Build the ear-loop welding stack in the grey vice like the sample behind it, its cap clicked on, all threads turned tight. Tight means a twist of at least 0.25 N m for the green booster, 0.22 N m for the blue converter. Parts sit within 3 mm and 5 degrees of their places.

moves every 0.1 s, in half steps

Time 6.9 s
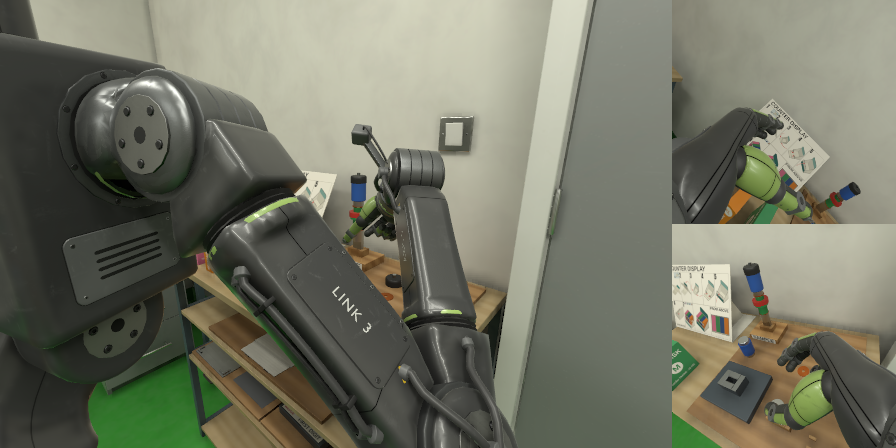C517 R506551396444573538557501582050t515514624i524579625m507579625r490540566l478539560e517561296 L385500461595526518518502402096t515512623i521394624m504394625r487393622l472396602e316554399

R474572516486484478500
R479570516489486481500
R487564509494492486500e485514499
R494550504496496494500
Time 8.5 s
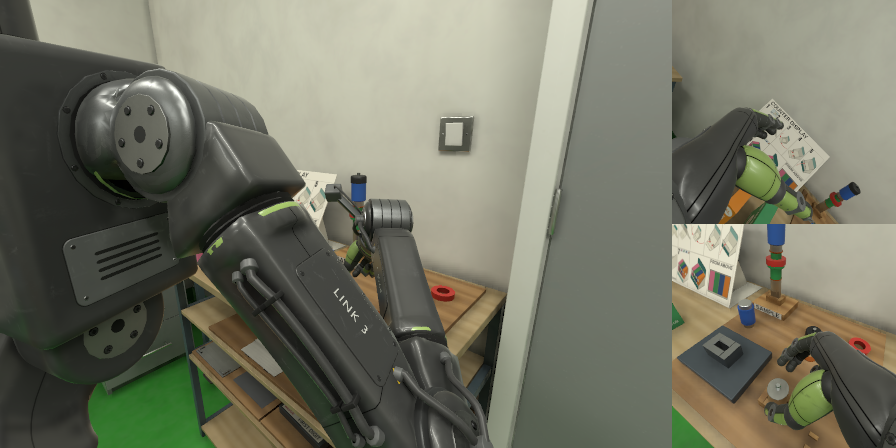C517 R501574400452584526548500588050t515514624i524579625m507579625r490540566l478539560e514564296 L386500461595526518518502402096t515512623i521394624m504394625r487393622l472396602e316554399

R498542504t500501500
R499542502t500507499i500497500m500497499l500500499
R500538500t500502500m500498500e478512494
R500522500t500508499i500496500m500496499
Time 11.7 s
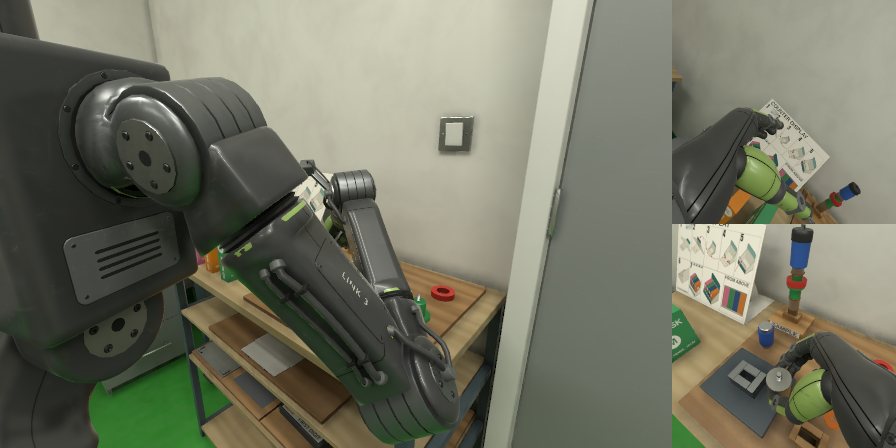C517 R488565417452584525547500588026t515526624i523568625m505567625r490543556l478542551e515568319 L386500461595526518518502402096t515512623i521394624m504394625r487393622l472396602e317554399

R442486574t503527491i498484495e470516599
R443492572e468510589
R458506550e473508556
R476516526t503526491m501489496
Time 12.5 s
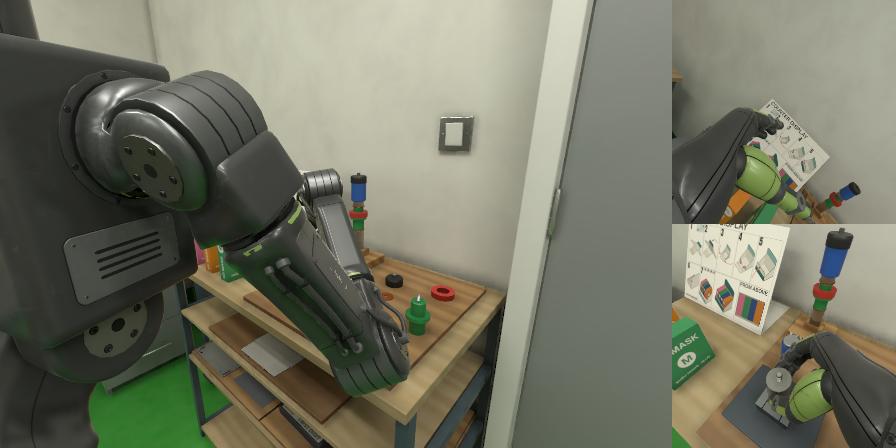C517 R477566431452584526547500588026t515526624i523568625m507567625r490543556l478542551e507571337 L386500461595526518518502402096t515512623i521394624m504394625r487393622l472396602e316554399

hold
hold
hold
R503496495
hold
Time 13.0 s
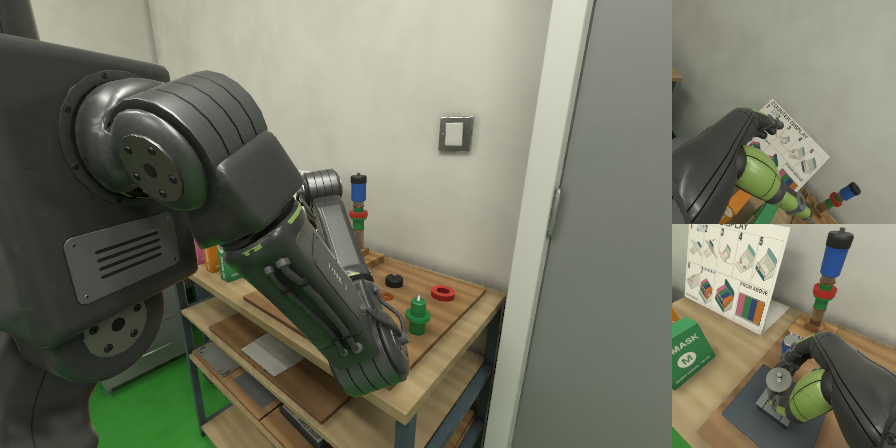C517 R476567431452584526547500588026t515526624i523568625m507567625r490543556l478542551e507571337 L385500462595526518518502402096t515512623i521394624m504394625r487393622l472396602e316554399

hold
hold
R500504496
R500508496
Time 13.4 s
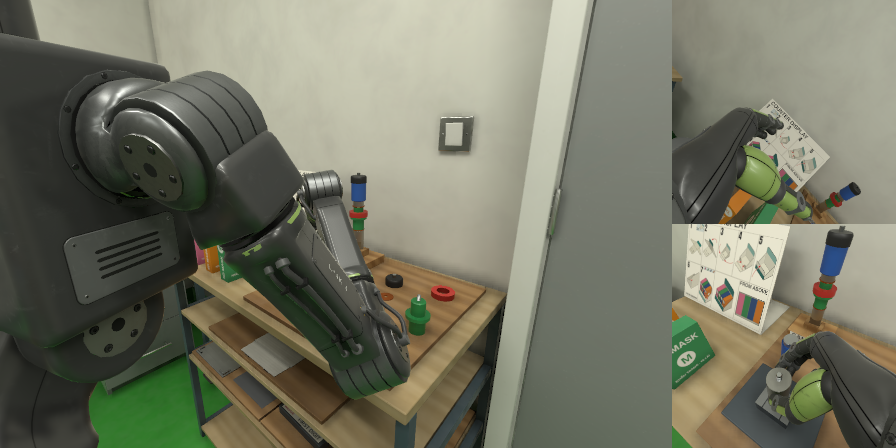C517 R477568431452584525547500588026t515526624i523568625m507567625r490543556l478542551e507571336 L385500462595526518518502402096t515512623i521394624m504394625r487393622l472396602e316554399

R500512496
R502514496
R502526496
R502536496
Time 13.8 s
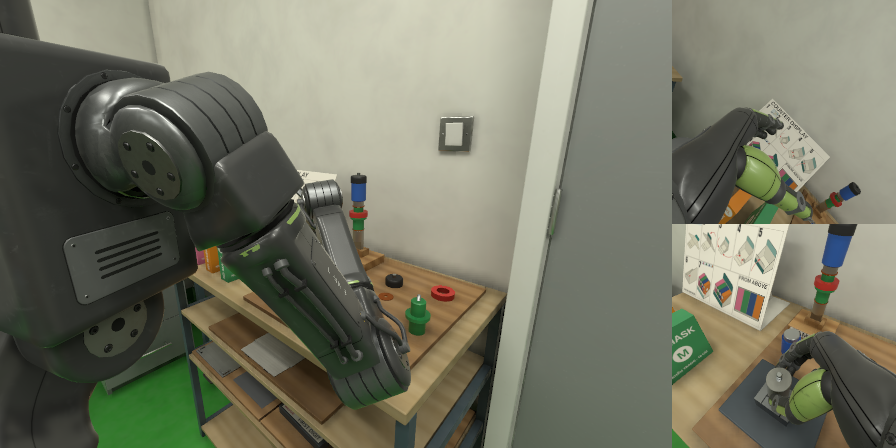C517 R477573431452584525547500588026t515526624i523568625m507567625r490543556l478542551e507572334 L385500461595526518518502402096t515512623i521394624m504394625r487393622l472396602e316554399

R500534496
R500524496e488510488
R501510498e489506495
Re496502500
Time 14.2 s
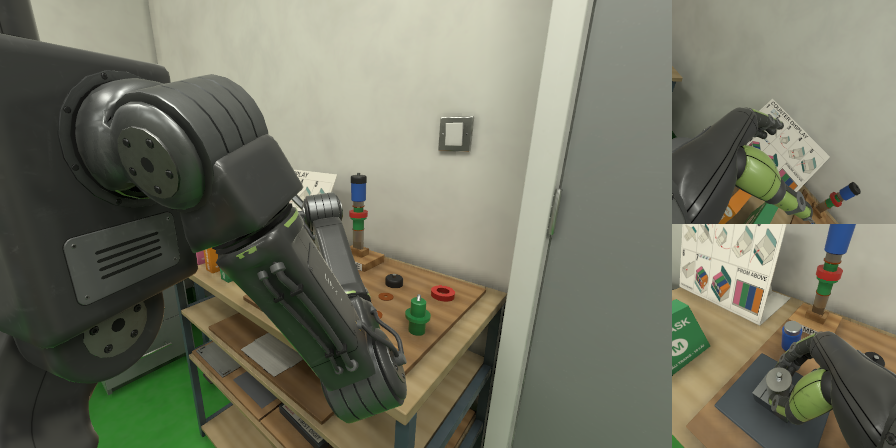C517 R477577431452584526548500588026t515526624i523568625m507567625r490543556l478542551e505574330 L385500461595526518518502402096t515512623i521394624m504394625r487393622l472396602e316554399

hold
hold
R500500496t502520494i499488496m499492497
Rt501507499i500496499m500497499
Rt500499500i500501500m500501500
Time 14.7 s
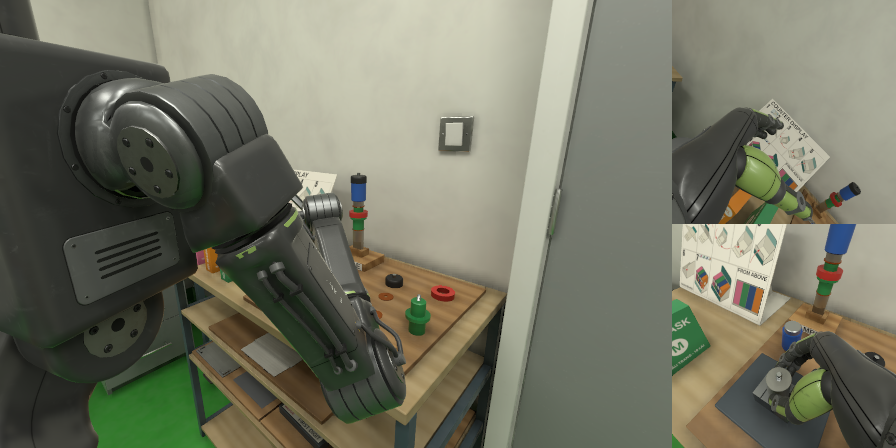C517 R476577430452584526548500588027t515526624i524568625m506568625r490543556l478542551e505574330 L385500462595526518518502402096t515512623i521394624m504394625r487393622l472396602e316554399

Rt500497500i499503500m500503500
R501498498t500495500i499505500m500505500
Rt500494500i500506500m500506500r500498504l500498504
Rt500496500i500503500m500504500r500499504l500499503
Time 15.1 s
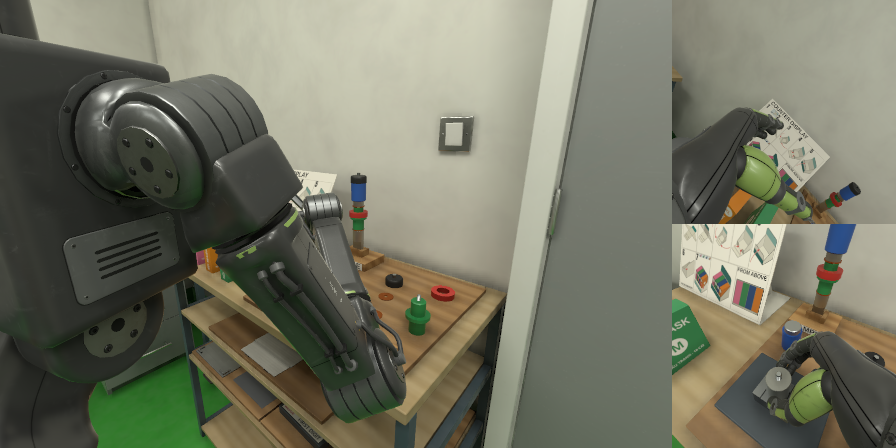C517 R477577430452584526548500588037t515521624i523573625m506572625r490543556l478541551e505574331 L385500462595526518518502402096t515512623i521394624m504394625r487393622l472396602e316554399

Rr500498507l501498506
R501494498t500498500i500501500m500502500r500500504l501500503
R501474498r500500504l500500503
R501454498r500500502l500500502
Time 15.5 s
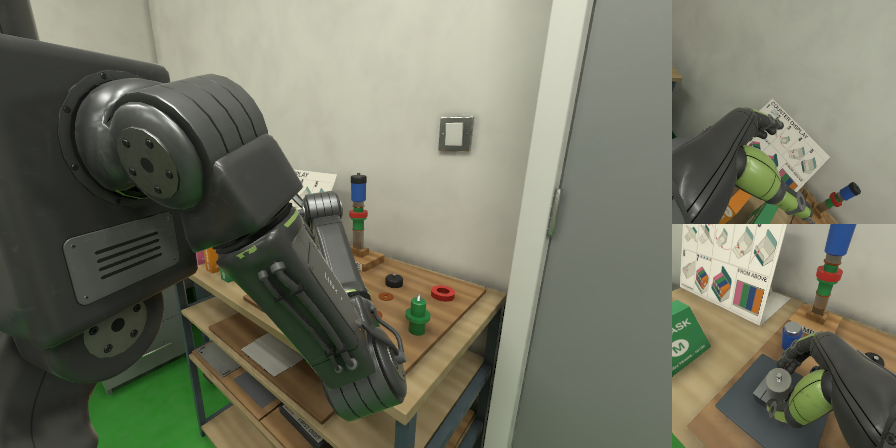C517 R476576431452584526548501588041t515519624i523575625m506575625r490541562l478540556e505573332 L385500461595526518518502402096t515512623i521394624m504394625r487393622l472396602e316554399

R502444496r500500502
R502446496
R501466498r500500501l501500501
Rr500499501
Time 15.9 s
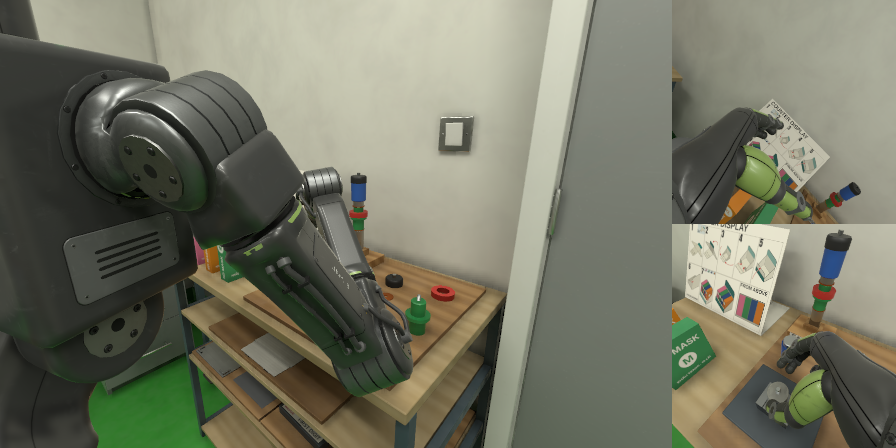C517 R477565430452584526547500588043t515518624i523576625m506576625r490541565l478540558e508570337 L385500462595526518518502402096t515512623i521394624m504394625r487393622l472396602e316554399

hold
Rr500499501l500499501
hold
Rt500497501i500504501m500495498
Rt500488502i497514502m499480487
Rt500478500i495520500m499472471
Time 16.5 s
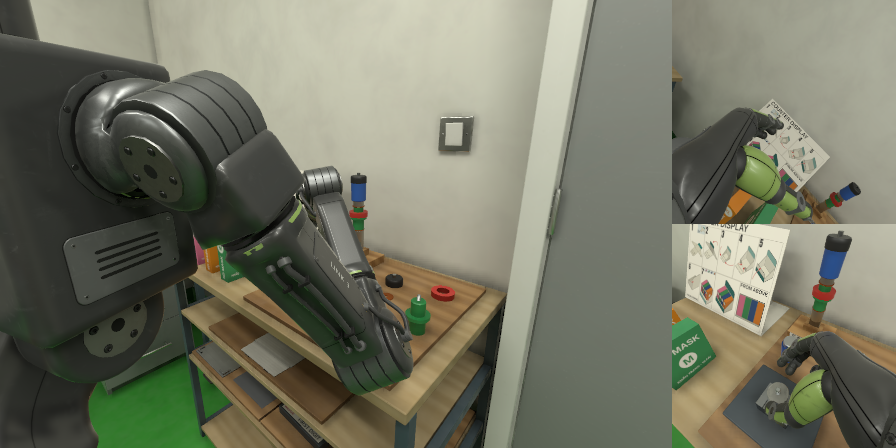C517 R476565431452584526547500588046t515514625i523581627m506569621r490540566l478539560e508570337 L385500462595526518518502402096t515512623i521394624m504394625r487393622l472396602e316554399

Rt500475498i494522498m500474456
Rt500481497i494517496m501488466
Rm501496482
Rm500499494
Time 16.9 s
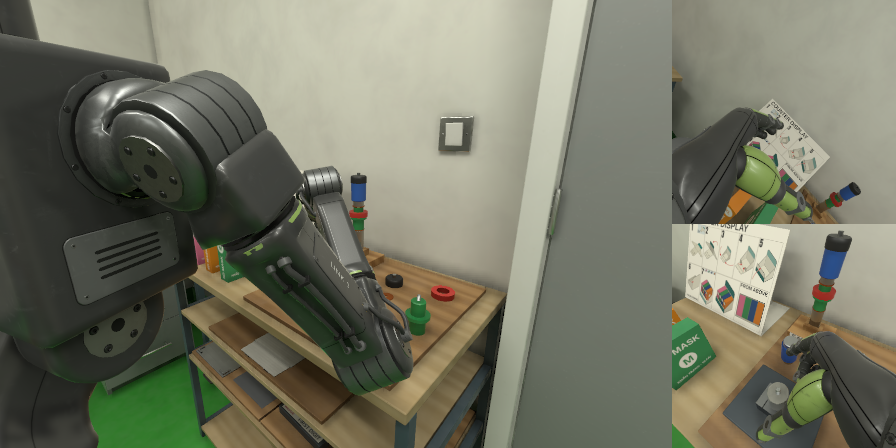C517 R476565431452584526547500588069t515489623i516603624m506544579r490540566l478539560e508570337 L385500462595526518518502402096t515512623i521394624m504394625r487393622l472396602e316554399

Ri500501500m500499496
hold
R505498494499500497500t500510502i500484501
R517502488498496495500t501512501i500487501e508498493
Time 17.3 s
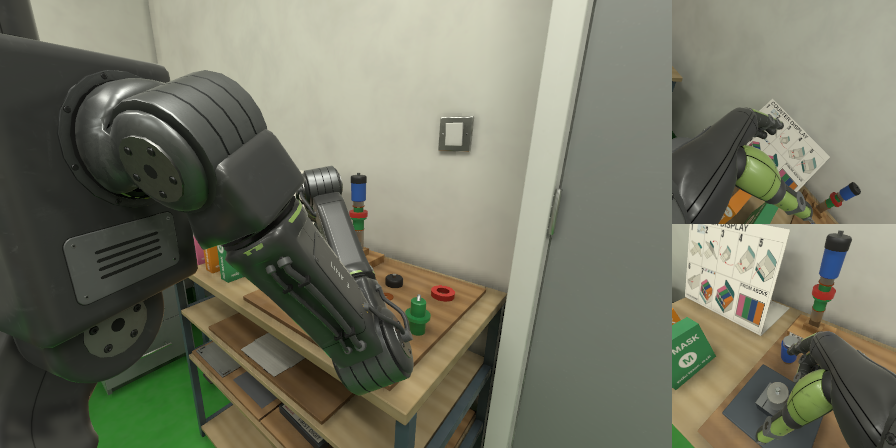C517 R477565430453584525547500588068t515489623i515602625m506543575r490540566l478539560e508570337 L385500462595526518518502402096t515512623i521394624m504394625r487393622l472396602e316554399

R527506482498490490500t500514501i500488500e517494484
R533514478497488488500t500510497i500489489
R536518476496486485500t500510492i501486483
R536520476496486485500t501513483
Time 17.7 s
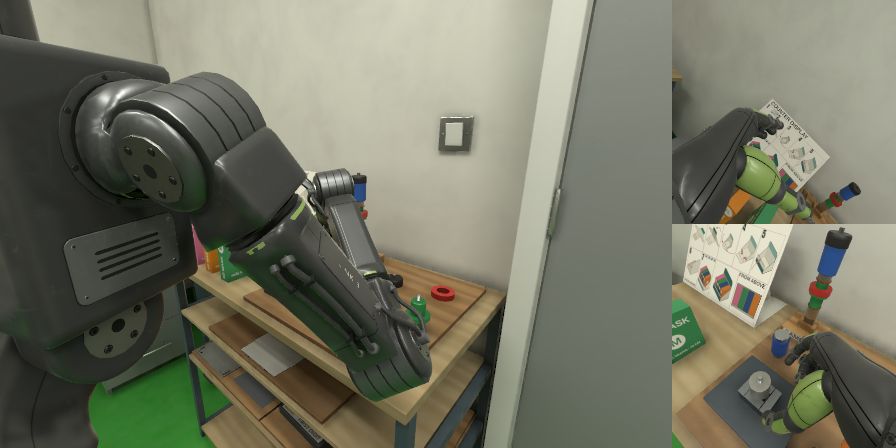C517 R484569426459589520540498592041t515506622i515581616m506543575r490540566l478539560e514568332 L385500461595526518518502402096t515512623i521394624m504394625r487393622l472396602e316554399

R536520476496486485500i500498493
R535522475496486485500t500503492i500500498
R535522475496486485500t499500500i500499499e519486469
R536520477495488487500t499504501i501494498m500500498r500500499l501501498e517486470
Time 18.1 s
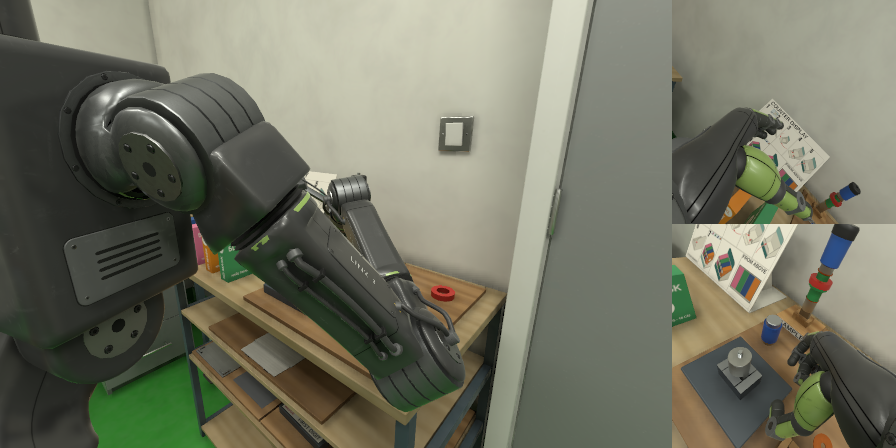C517 R492574421468594513529497596031t516515609i516578608m506543575r490540566l478539560e519564325 L386500461595526518518502402096t515512623i521394624m504394625r487393622l472396602e316554399

R536520477495488487500t500502499i500499500m500501500r501500500l501500500e519484471
R536520476496486485500t500505497i500497499m500500498r500500499l501500499e519482469
R535522475496486485500t500499498i499503501m500500501r500500501l500500501e519482469
R535522475496486485500e519482471
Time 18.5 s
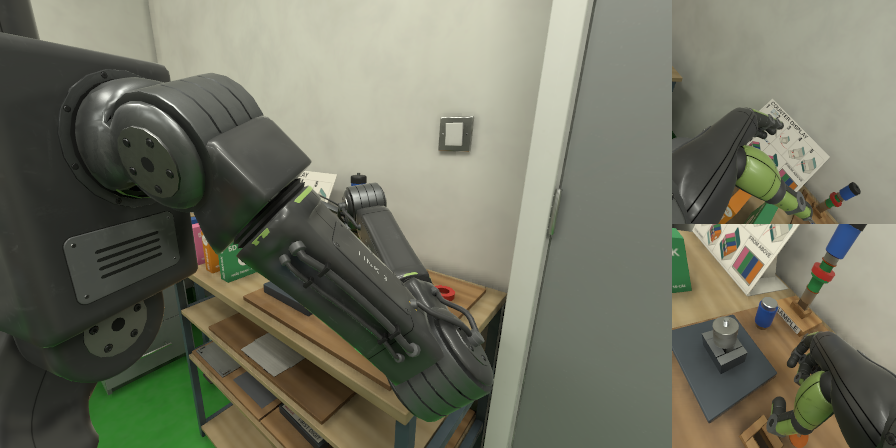C517 R500579416477597508519497598025t516519607i516575607m506543573r490540565l479539559e523560319 L386500461595526518518502402096t515512623i521394624m504394625r487393622l472396602e317554399

R534520476496486485500
R534520476496488485500i500501500
R534522476496488485500e527464471
R534522476498486486500e536452471
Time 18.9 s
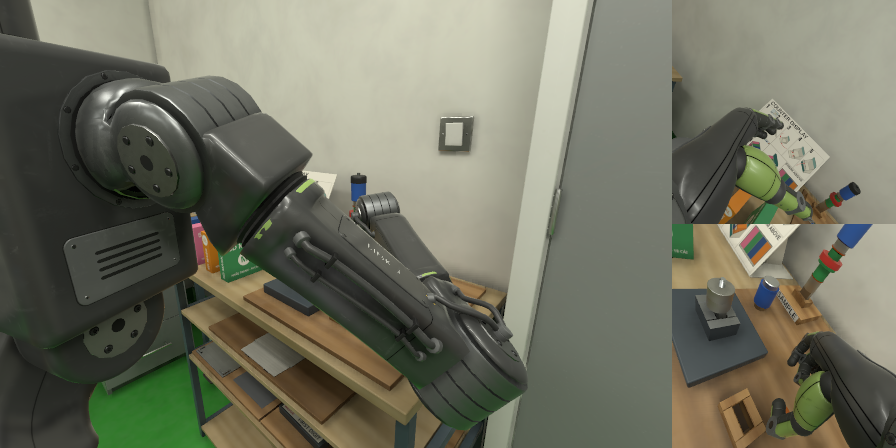C517 R508584412488599503509498600029t516517607i516578608m506543574r490540566l479539560e528555313 L386500461595526518518502402096t515512623i521394624m504394625r487393622l472396602e316554399

R536520476498486486500e536448473
R535522475495486487500e529452476
R530528479497488488500e523458485
R520542485497492492500e512478488
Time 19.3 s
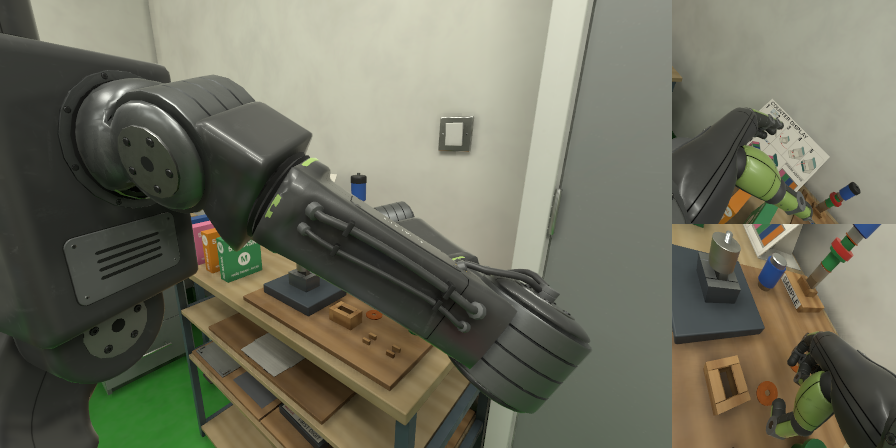C517 R516590407498600501499499600029t516516607i516578608m506543574r490540566l479539560e535545308 L386500461595526518518502402096t515512623i521394624m504394625r487393622l472396602e316554399

R511540492498496495500e501496494
R502520496
hold
hold
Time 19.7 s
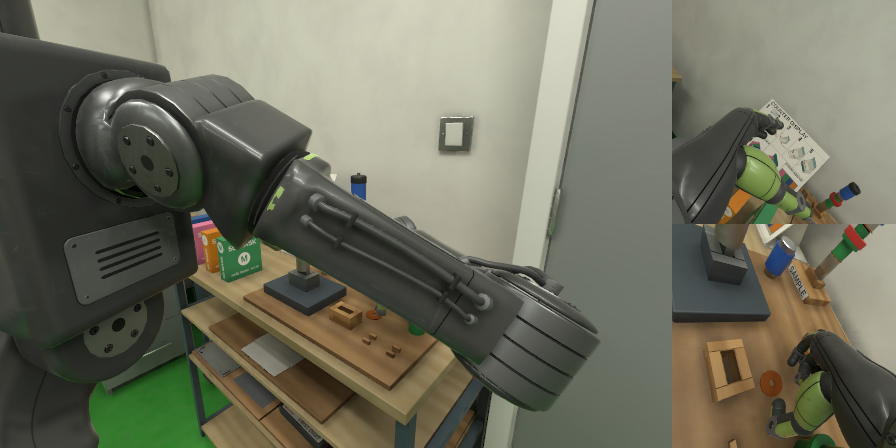C517 R517596406500600500497500600029t516516607i516578608m506543574r490540566l479539560e535544308 L386500461595526518518502402096t515512623i521394624m504394625r487393622l472396602e317554399

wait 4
R498496499
hold
R500498500
hold
R498500499
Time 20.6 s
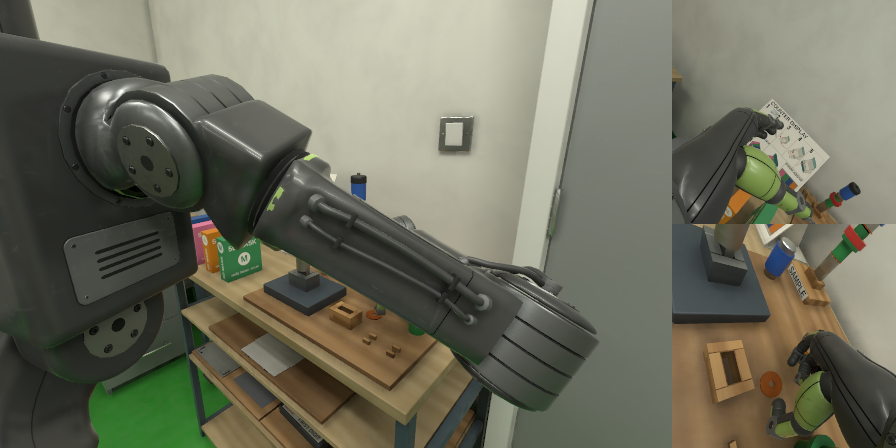C517 R517596406500600500497500600029t516516607i516578608m506543574r490540566l479539560e535544308 L386500461595526518518502402096t515512623i521394624m504394625r487393622l472396602e317554399

R497516501e501500503
R497534501e502500505
R500534500e498504504
R500524500e497506501
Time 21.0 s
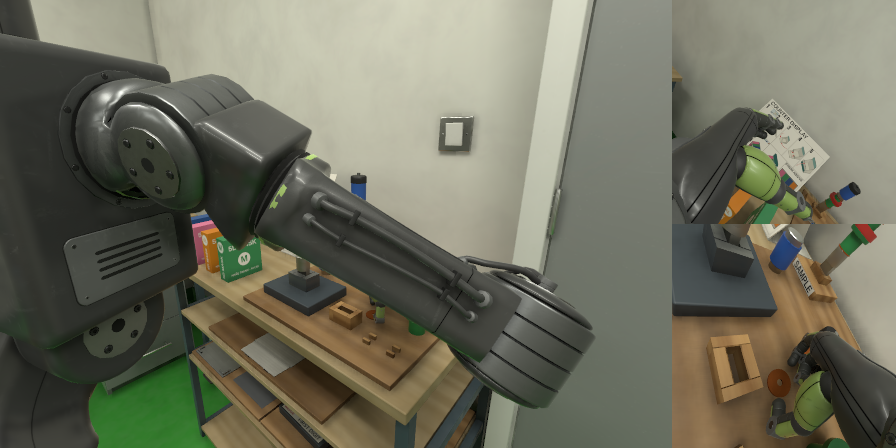C517 R517601406500600500497500600029t516516607i516578608m506543574r490540566l479539560e535545309 L386500461595526518518502402096t515512623i521394624m504394625r487393622l472396602e316554399

R498512499
hold
hold
Rt501504499i500495500
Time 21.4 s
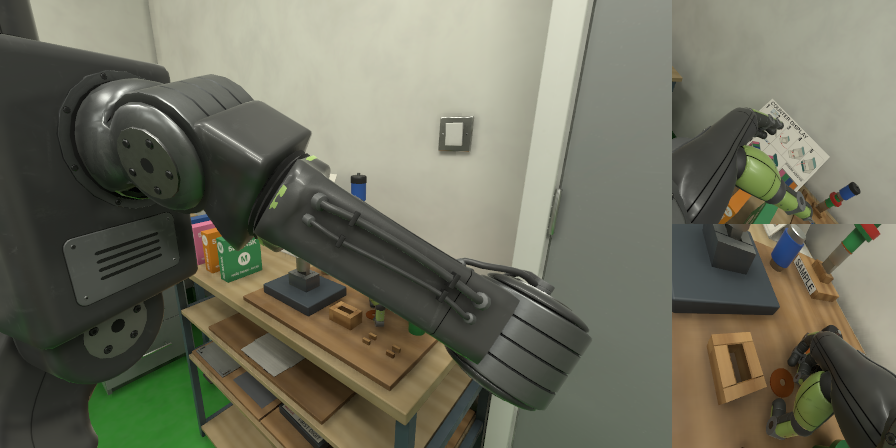C517 R517603407500600500497500600029t515516607i516577607m506543574r490540566l479539560e535545309 L386500461595526518518502402096t515512623i521394624m504394625r487393622l472396602e316554399

Rt501506499
hold
Ri501495500
R500502496
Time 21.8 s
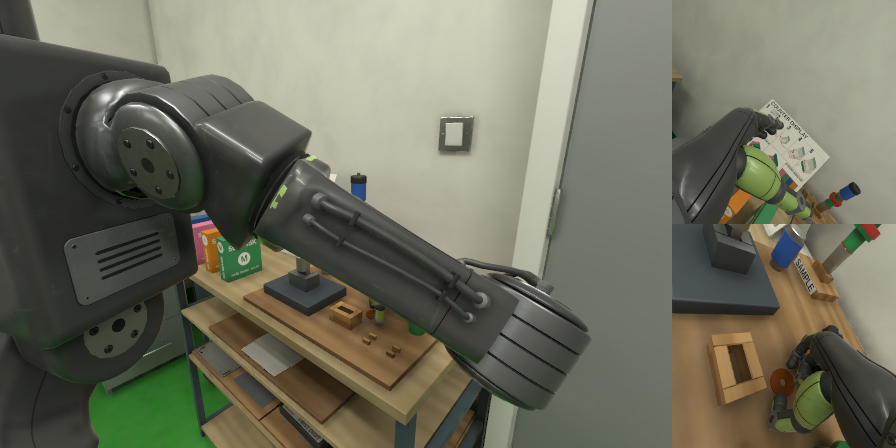C517 R516603407500600500497500600020t516522606i517572607m506543574r490540566l479539560e535545309 L386500461595526518518502402096t515512623i521394624m504394625r487393622l472396602e316554399

Rt500501500i500495500
Rt500496501i500496501
Ri500496501
Ri501496501
Ri501495500
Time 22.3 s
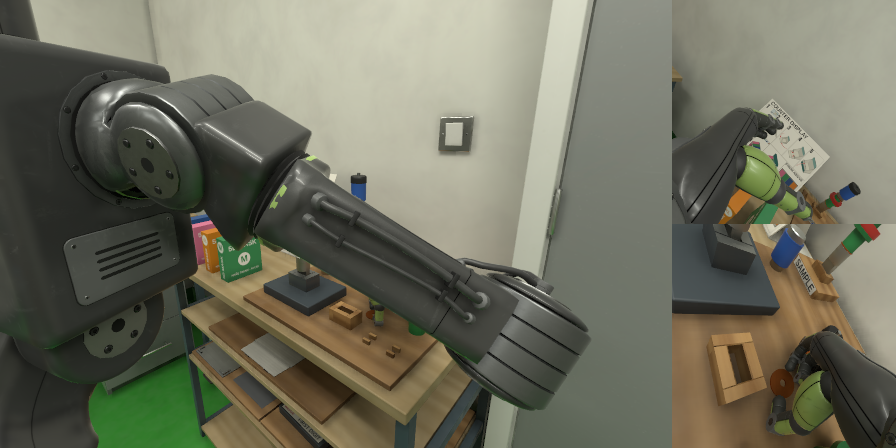C517 R516603407500600500497500600021t516519607i517568608m506543574r490540566l479539560e535545309 L386500461595526518518502402096t515512623i521394624m504394625r487393622l472396602e316554399

Ri501495500
Ri500495500
Rt500502499i500499499
Rt500505499i500497499m500500497r500500497l500500498
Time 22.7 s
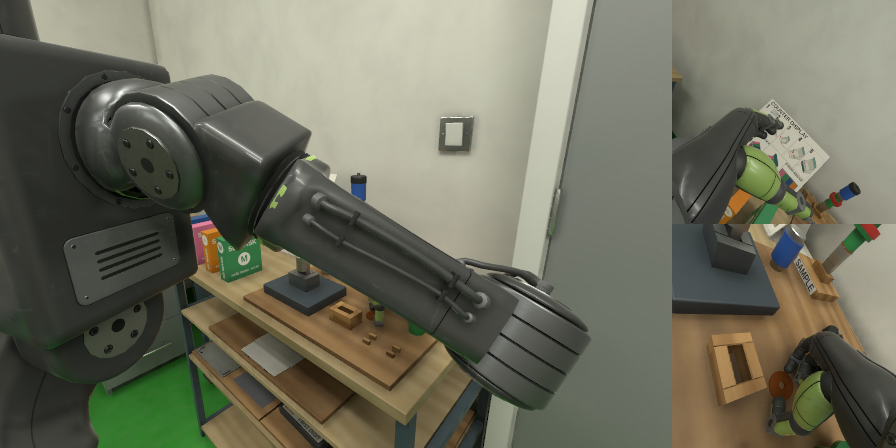C517 R516603407500600500497500600021t516518607i518565608m506543574r490540566l479539560e535545309 L386500461595526518518502402096t515512623i521394624m504394625r487393622l472396602e316554399

Rl501500497
Rm500500497r500500497
Ri501495498m500500497r500500497l501501497
hold
Rm500500497r500500497l500500498
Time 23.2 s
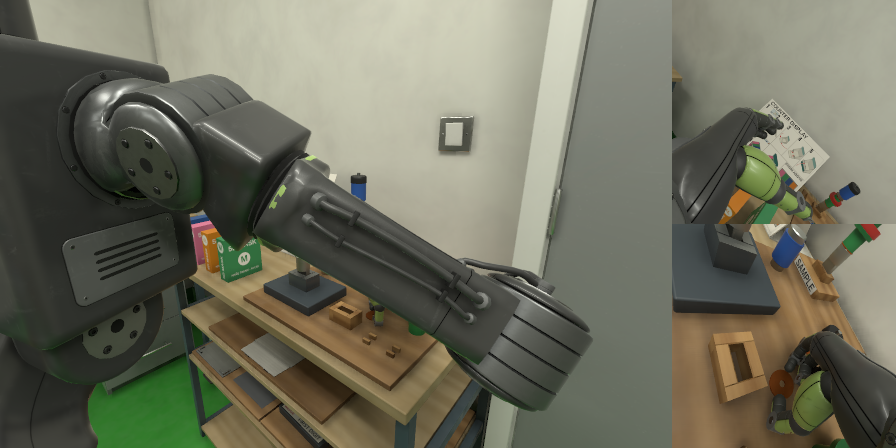C517 R516603407500600500497500600019t516521607i517567608m506544570r490540562l479540556e535545309 L386500461595526518518502402096t515512623i521394624m504394625r487393622l472396602e316554399

Rm500500497r500500497l500500498
R500492500
R500478500500502500500m500500497r500501498l500501498
R502454501500504500500
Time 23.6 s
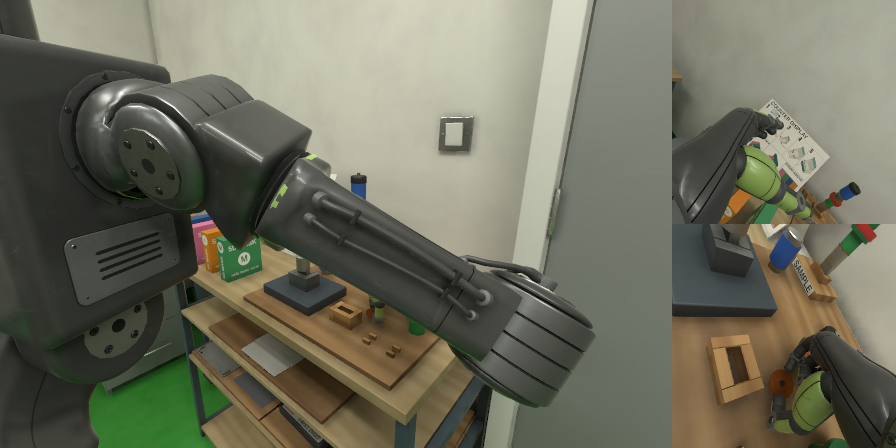C517 R516601407500600500498500600019t517521607i517567608m506544566r490540559l479540553e535544309 L386500461595526518518502402096t515512623i521394624m504394625r487393622l472396602e316554399

R497432501500506500500
R488416505500510500500t499501499i500496499m500501500r499502499
R475410515502512501500t499500499m500501501r500501500l500500501
R453424528500512500500m500500502r500501501
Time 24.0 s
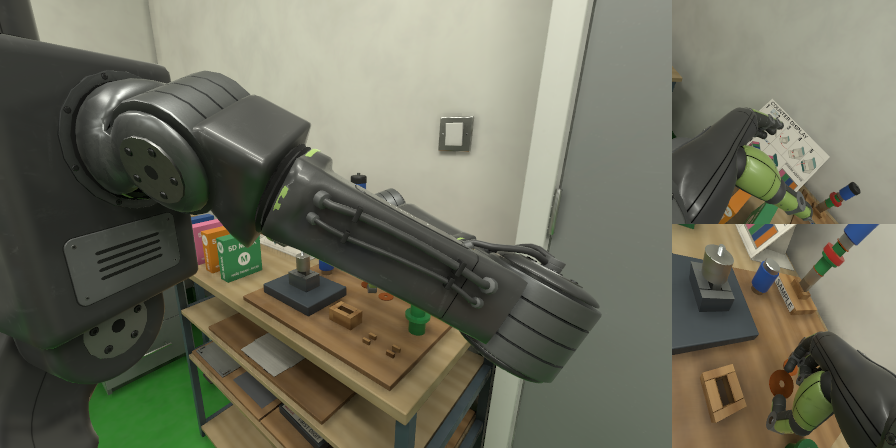C517 R513582409500600500505500600020t516520607i517567608m506544566r490542558l478541553e537541311 L386500461595526518518502402096t515512623i521394624m504394625r487393622l472396602e316554399

R434440539500512500500r500500502l500499502
R426452546500512500500m500500502
R423458549500512500500e464544601
R418466549500510500500
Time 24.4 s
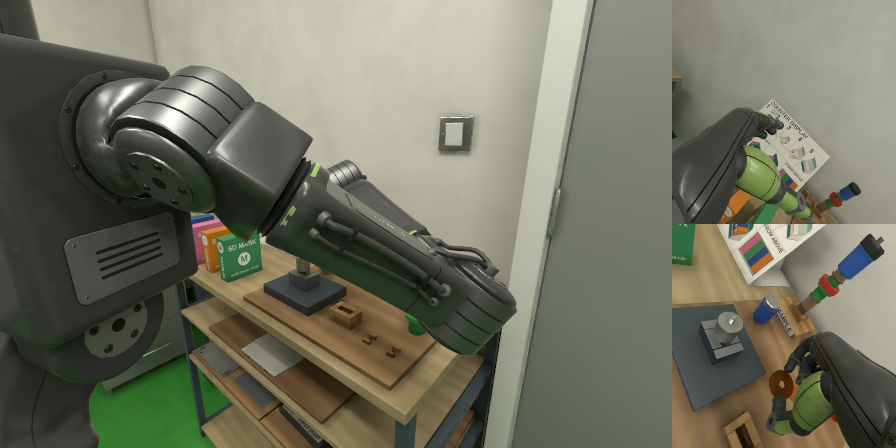C517 R499573418500600500513500599020t516520607i517566608m506544568r490542560l478540555e532549330 L386500461595526518518502402096t515512623i521394624m504394625r487393622l472396602e316554399

R418472549500510500500
R418476549500512500500
R419482547500510500500e468488598
R438498536502508501500e487474567
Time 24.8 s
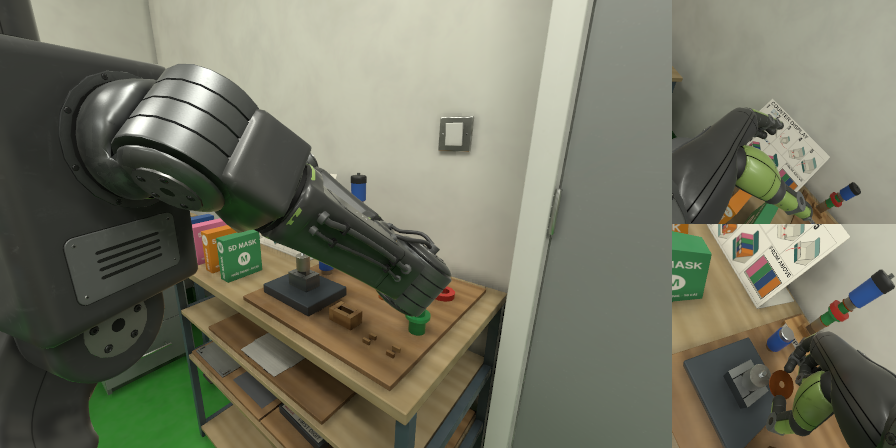C517 R479568430500600500521500598020t516520607i517566608m506544568r490542560l478540555e523552352 L385501462595526518518502402096t515512623i521394624m504394625r487393622l472396602e316554399

R465514521e489488532
R485514508500502500500e490502511
hold
hold
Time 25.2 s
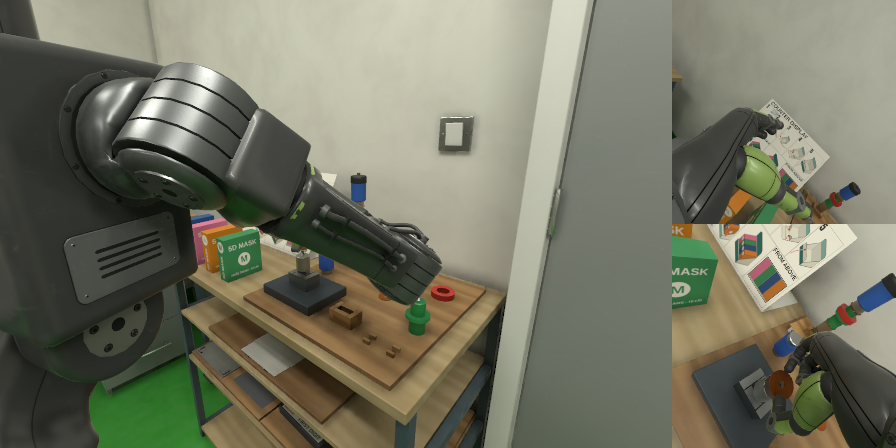C517 R475571431500600500523500597020t516520607i517566608m506544568r490542560l478540555e521550357 L386500461595526518518502402096t515512623i521394624m504394625r487393622l472396602e316554399

R502498496502500501500
hold
hold
R503502499
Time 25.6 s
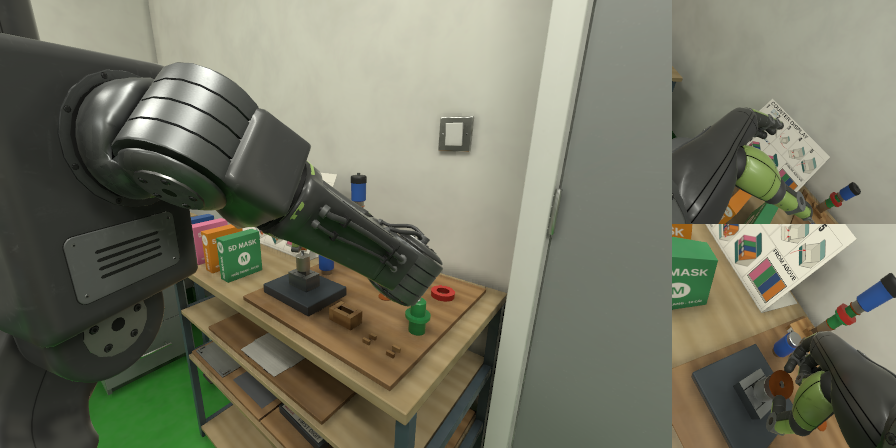C517 R475571431500600500523500597020t516520607i517566608m506544568r490542560l478540555e521550356 L385500461595526518518502402096t515512623i521394624m504394625r487393622l472396602e316554399

R504506500
R503510499
R503510499
R501510498
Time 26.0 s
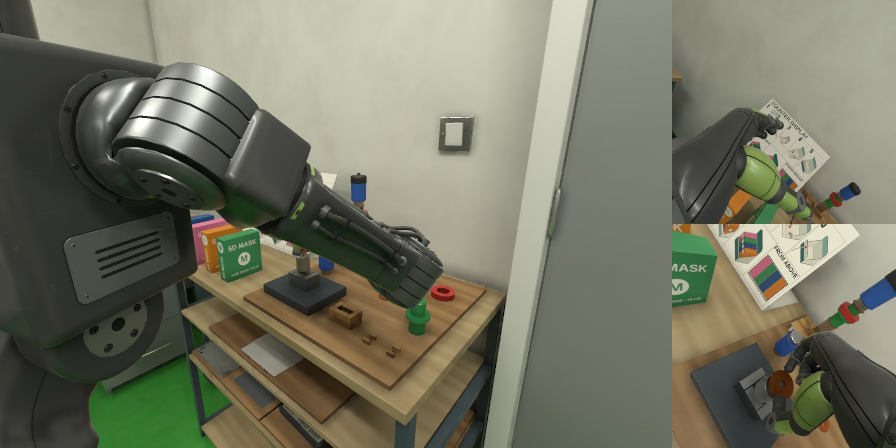C517 R476573432500600500523500597020t516520607i517566608m506544568r490542560l478540555e521551356 L385500461595526518518502402096t515512623i521394624m504394625r487393622l472396602e316554399

R501510498
R502512496
R502512496
hold
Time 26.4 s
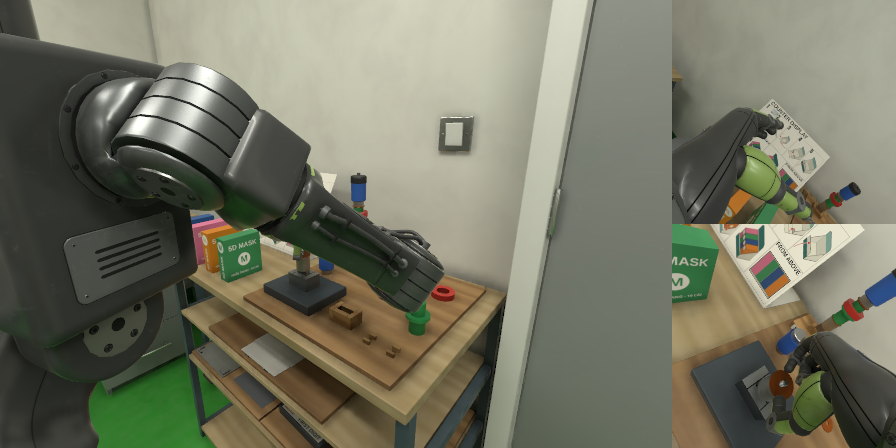C517 R476576432500600500523500597020t516520607i517566608m506544568r490542560l478540555e521552354 L385500461595526518518502402096t515512623i521394624m504394625r487393622l472396602e316554399

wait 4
R502498496
hold
hold
hold
Ri500498499
Rt500501500i500499500
Rt500498500i500502500
Rt498496500i499504500
Rt499493502i499511500m500500501r500500501l500500501
Rt500498500i499509500m500499504r500500502l501499502
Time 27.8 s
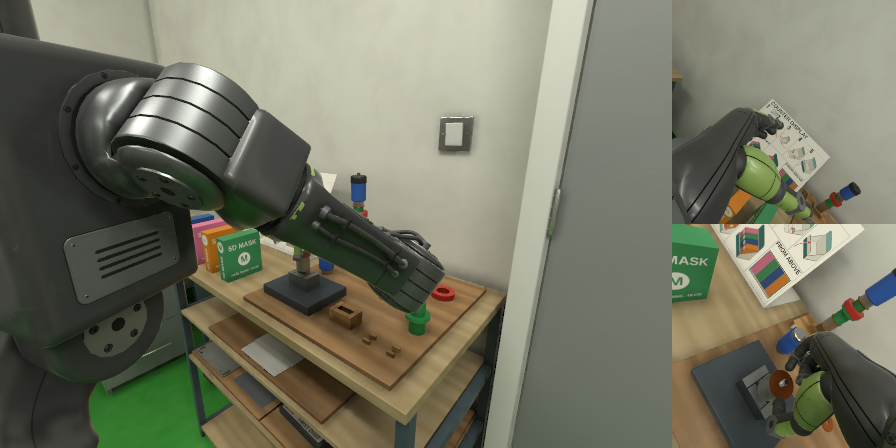C517 R476576432500600500523500597026t515516608i517571608m506544568r490542560l478540555e521552354 L385500461595526518518502402096t515512623i521394624m504394625r487393622l472396602e316554399

Rt501501499i499506499m500499505l501499504
Ri500501499r500500502l501499503
Rm500500503r500500502
Rr500500502l500500501
Rr500500502l500500501
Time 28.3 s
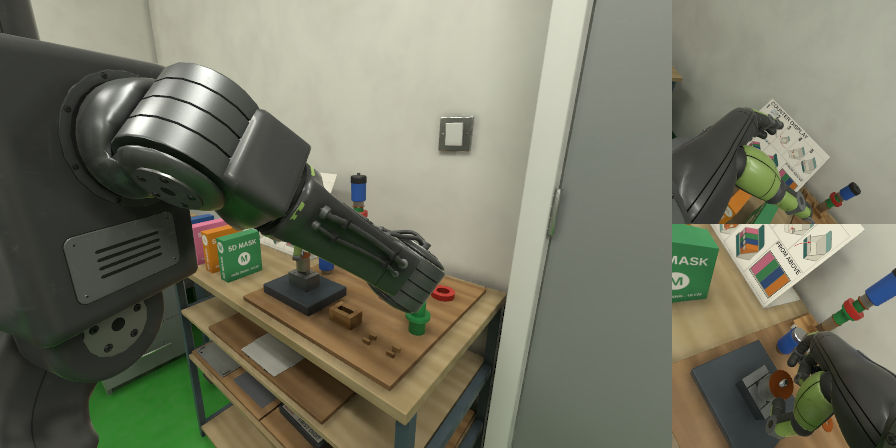C517 R476576432500600500523500597028t516517607i516576607m506543574r490542564l479539559e521552354 L385500461595526518518502402096t515512623i521394624m504394625r487393622l472396602e316554399

hold
Rr500499501
R503488495r500499501
R508466493
R525456481r500499501
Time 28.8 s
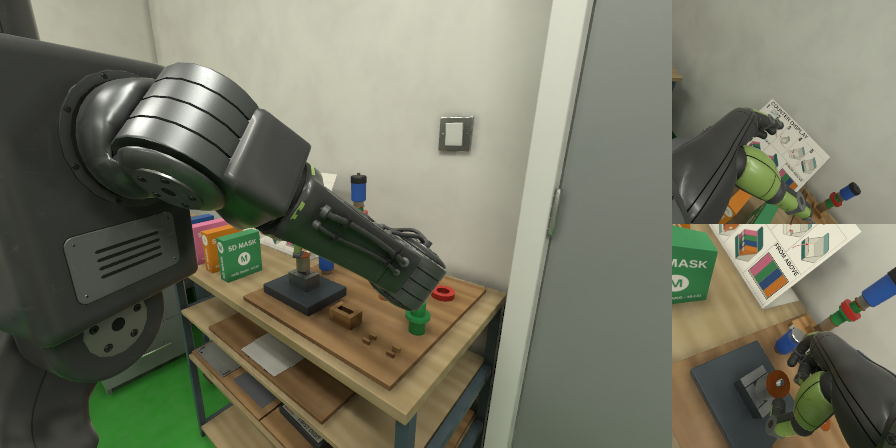C517 R477573431500600500523500597028t516517607i516576607m506543574r490541565l479539559e522550355 L385500462595526518518502402096t515512623i521394624m504394625r487393622l472396602e316554399

R555472460e537484456
R581490444e550484420
R589498437e551476405
R589498437
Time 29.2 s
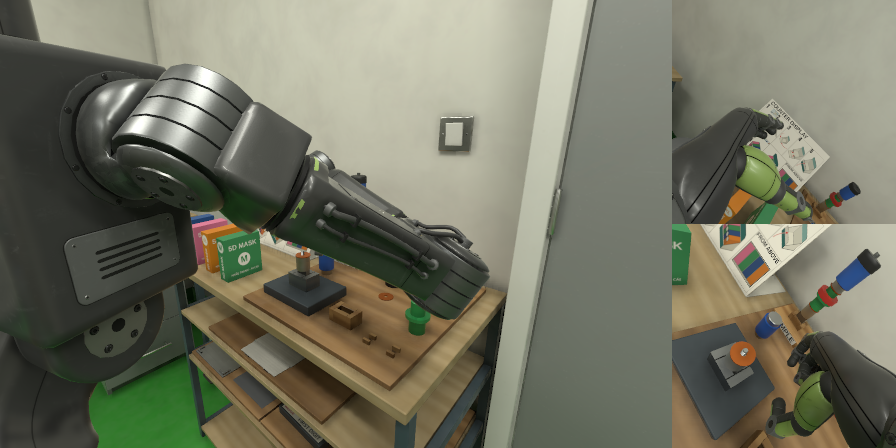C517 R492570421500600500523500597028t516517607i516576607m506543574r490540566l479539559e532546340 L386500461595526518518502402096t515512623i521394624m504394625r487393622l472396602e316554399

R586500437
R586498437
R585498439
R585498439
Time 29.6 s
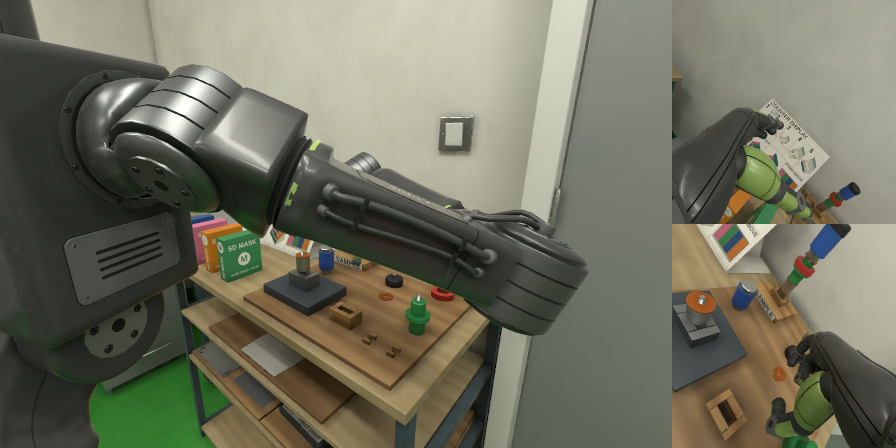C517 R511570409500600500523500597028t516517607i516576607m506543574r490540566l479539559e541534317 L386500461595526518518502402096t515512623i521394624m504394625r487393622l472396602e316554399

R588498438
R588498438
R585498439
R572506448
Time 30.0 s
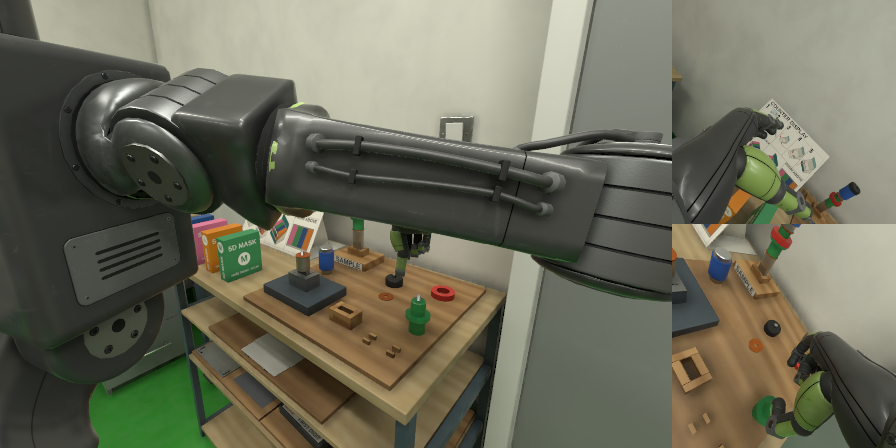C517 R530570396499600500524500597028t516517607i516576607m506543574r490540566l479539559e543513298 L386500461595526518518502402096t515512623i521394624m504394625r487393622l472396602e317554399

R545526466
R521534484
R507520495499500497500
hold
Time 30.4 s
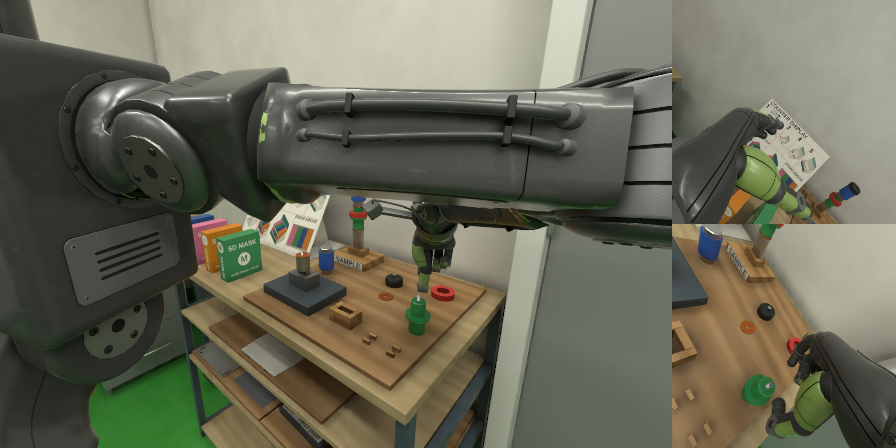C517 R537576391500600500524500597028t516517607i516576607m506543574r490540566l479539559e543507294 L386500461595526518518502402096t515512623i521394624m504394625r487393622l472396602e316554399

R498498499500500500500
hold
hold
hold
hold
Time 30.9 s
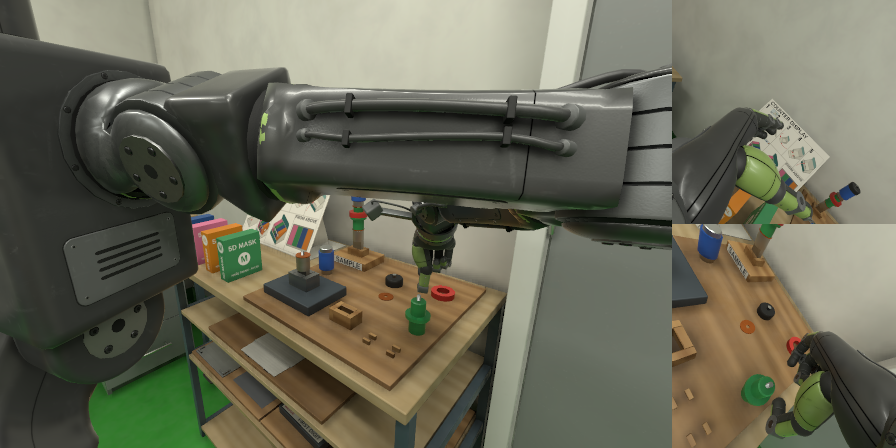C517 R537576391500600500524500597028t516517607i516576607m506543574r490540566l479539559e543507294 L386500461595526518518502402096t515512623i521394624m504394625r487393622l472396602e316554399

R497498501
hold
R497498501
hold
